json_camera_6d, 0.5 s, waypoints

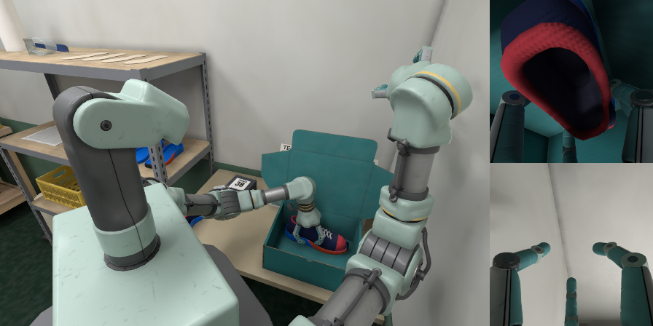R 357 -176 559, 42 -37 83, -69 -72 3, 75, tips 0 -45 147, 39 23 146, -39 23 146. L 263 295 1001, 24 88 41, 37 -48 80, 65, tips 0 59 146, 32 -20 146, -19 -17 145. Base. Camera 800, -1 -86 -51
{"right": {"position": [0.357, -0.176, 0.559], "rotation": [-0.587, 0.590, 0.554, -0.694, -0.719, 0.030], "gripper": 0.075, "thumb": [0.000, -0.045, 0.147], "index": [0.039, 0.023, 0.146], "middle": [-0.039, 0.023, 0.146]}, "left": {"position": [0.263, 0.295, 1.001], "rotation": [-0.896, 0.039, 0.442, 0.372, -0.477, 0.796], "gripper": 0.065, "thumb": [0.000, 0.059, 0.146], "index": [0.032, -0.020, 0.146], "middle": [-0.019, -0.017, 0.145]}, "base": [0.000, 0.000, 0.000]}

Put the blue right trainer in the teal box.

{"right": {"position": [0.357, -0.176, 0.559], "rotation": [-0.587, 0.590, 0.554, -0.694, -0.719, 0.030], "gripper": 0.075, "thumb": [0.000, -0.045, 0.147], "index": [0.039, 0.023, 0.146], "middle": [-0.039, 0.023, 0.146]}, "left": {"position": [0.263, 0.297, 1.002], "rotation": [-0.897, 0.033, 0.441, 0.372, -0.480, 0.794], "gripper": 0.107, "thumb": [0.000, 0.071, 0.146], "index": [0.052, -0.032, 0.146], "middle": [-0.041, -0.032, 0.148]}, "base": [0.000, 0.000, 0.000]}
